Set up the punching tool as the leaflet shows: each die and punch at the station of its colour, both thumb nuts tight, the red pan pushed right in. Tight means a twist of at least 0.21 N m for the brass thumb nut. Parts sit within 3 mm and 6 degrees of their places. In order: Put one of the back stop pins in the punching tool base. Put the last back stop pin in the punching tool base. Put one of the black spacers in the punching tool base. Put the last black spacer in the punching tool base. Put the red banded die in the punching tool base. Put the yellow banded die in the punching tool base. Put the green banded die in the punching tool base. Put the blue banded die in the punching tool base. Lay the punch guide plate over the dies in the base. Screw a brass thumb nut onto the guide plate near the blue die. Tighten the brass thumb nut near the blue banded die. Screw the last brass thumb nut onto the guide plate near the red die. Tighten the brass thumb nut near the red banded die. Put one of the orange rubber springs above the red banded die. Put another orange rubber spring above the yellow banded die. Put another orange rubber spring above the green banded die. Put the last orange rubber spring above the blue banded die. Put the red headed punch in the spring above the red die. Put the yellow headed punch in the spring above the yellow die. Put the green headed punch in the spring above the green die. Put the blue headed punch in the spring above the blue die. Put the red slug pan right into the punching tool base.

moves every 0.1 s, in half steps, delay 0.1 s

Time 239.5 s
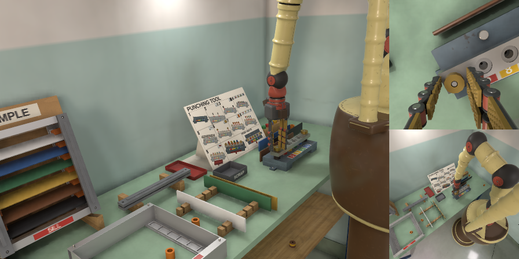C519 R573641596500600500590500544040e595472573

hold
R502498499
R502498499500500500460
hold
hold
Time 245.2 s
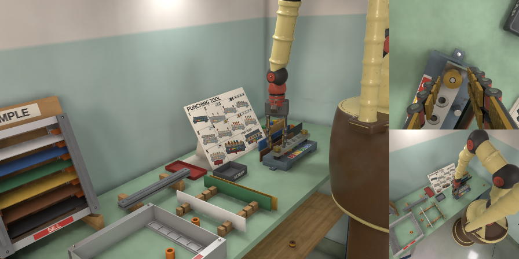C519 R573636595500600500404500528044e596467571

R435488418500438500500
R428496416498434501500
R427498414498432501500
R429498413498432501500
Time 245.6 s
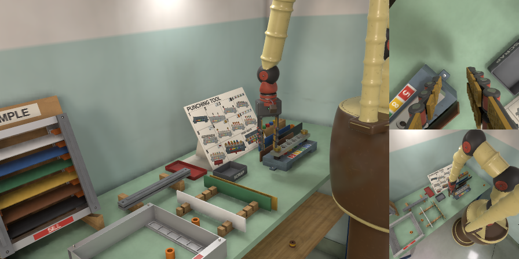C519 R560633580500600501401500487041e588465559

R431498413498432501500
R429496413498432501500
R429496413497432503500
R429498413497432503500
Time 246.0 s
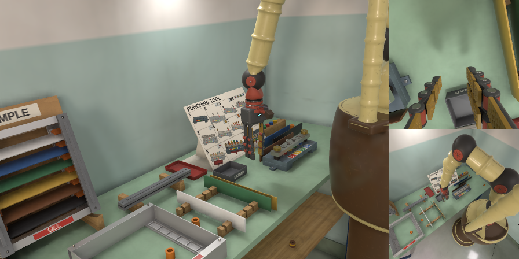C519 R544633561501600501420502441041e579466545

R429498413498432501500
R427498414498432501500
R427498414496432501500
R427498414496432501500
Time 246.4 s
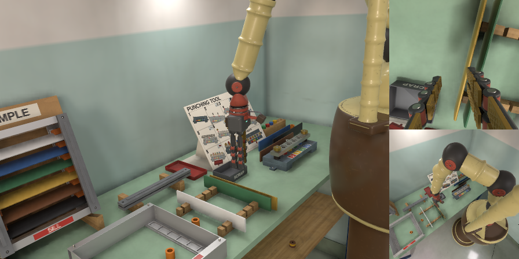C519 R528633543501600501458501409041e571469532

R427496412499432502500
R427496412499432502500
R429498413498432501500
R429498413496432501500
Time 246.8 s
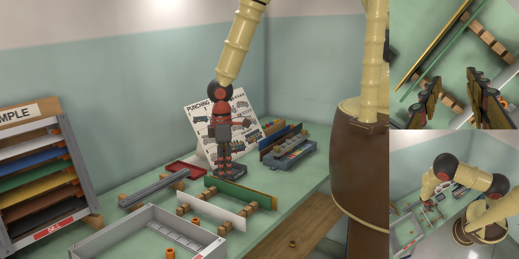C519 R511633524501600501508501400041e565473520

R429498413496434501500
R428498416499434502500
R436510422499440502500
R447522435499450502500
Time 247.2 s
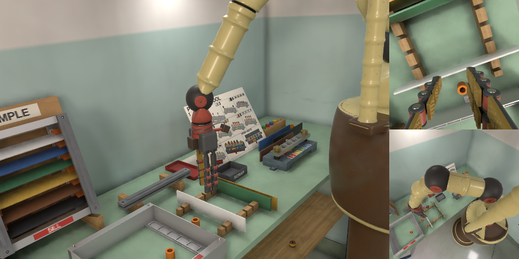C519 R495633506501600501555500416040e558479510

R471532462498470501500
R490534486
R502528501499498502500
R505516503
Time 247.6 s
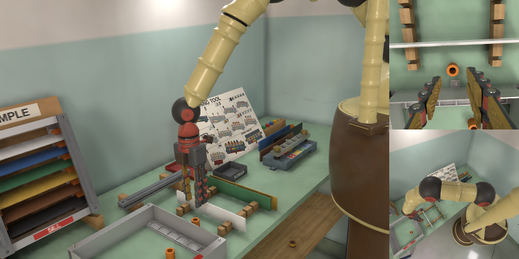C519 R487640496501600501573500432041e553488504

hold
hold
hold
R502498499
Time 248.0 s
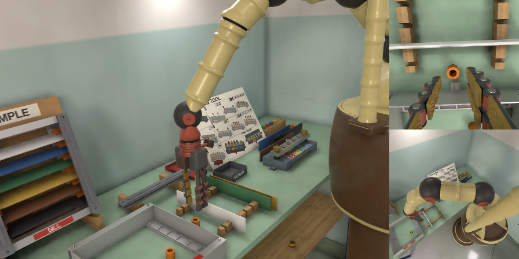C519 R488642497500600500574500432041e552490504

hold
hold
R502512499
R499530498
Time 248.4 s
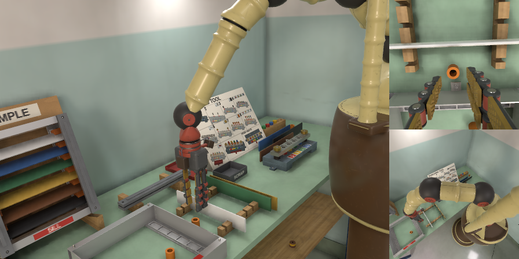C519 R488643497500600500574500432041e552490504

R498548499
R498552499
R502546499
R504534499
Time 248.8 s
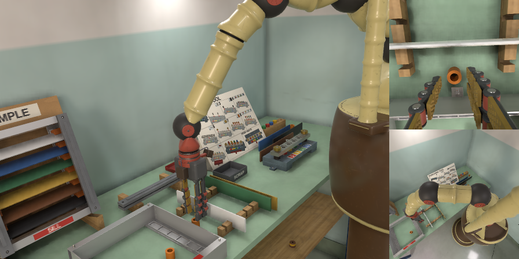C519 R487652497500600500574500432041e549498504

R504522499
R504514501
R502504499
hold
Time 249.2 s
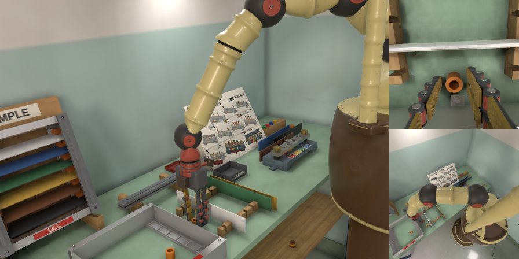C519 R487659497500600500574500432041e547503504

hold
hold
R502496499500500500481
hold
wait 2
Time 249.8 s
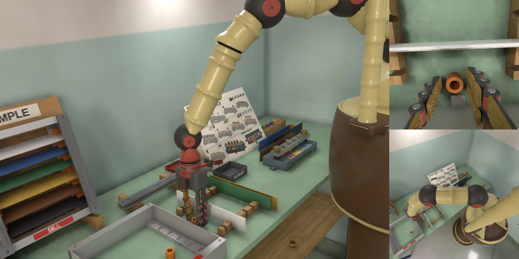C519 R487659497500600500574500432039e547503504

hold
hold
hold
hold
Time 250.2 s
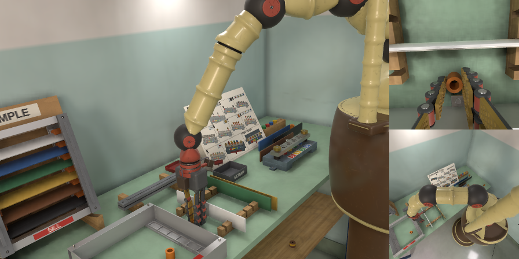C519 R487659497500600500574500432024e547503504

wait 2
R504472499
R504446499
R502416499
R507400502
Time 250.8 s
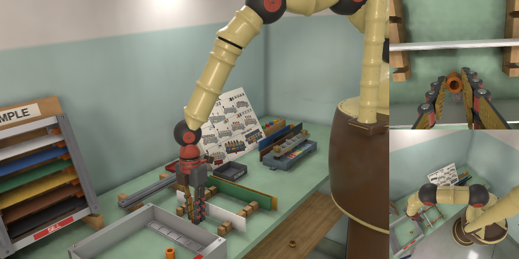C519 R487654497500600500574500432024e549499504

R517398516
R534410534
R553444558
R567474573
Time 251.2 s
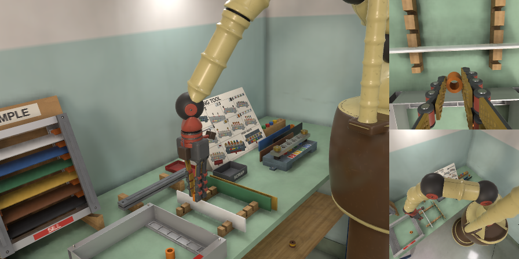C519 R490634500499600500574501432024e556482507

R576494581
R576494581
R576496581
R576496581
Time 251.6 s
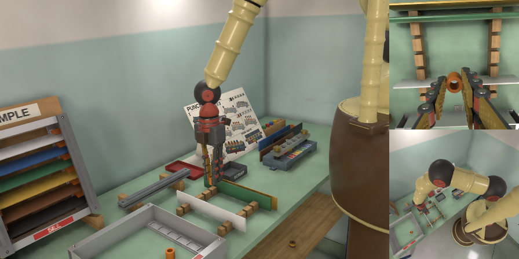C519 R505631517500600500574500432024e563474517

R576498581
R576496581
R575496579
R575496579
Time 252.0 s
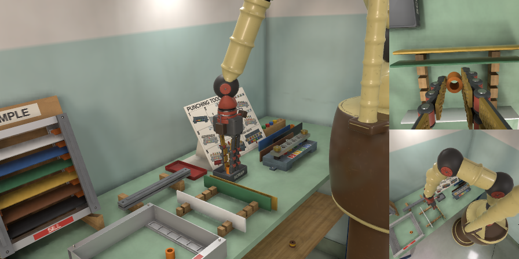C519 R520631535500600500574500432024e570469528

R576498581
R574498582
R573496580
R575496579
